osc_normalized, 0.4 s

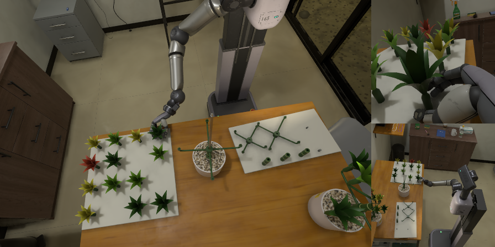R 451 -547 28, 86 -8 -50, -9 -100 0, 29, tips 12 18 105, 20 60 106, 5 60 105, -9 34 55. Base. Camera 827 -409 807, -48 -1 -88, 13 99 -9

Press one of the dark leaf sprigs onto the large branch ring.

[0.000, 0.000, 0.000, 0.000, 0.000, 0.000, 0.63, 0.002, 0.052, 0.000, 0.000, -0.060, 0.001, 0.000, -0.042, 0.000, 0.000, 0.000, 0.000, 0.000, 0.000, 0.000]
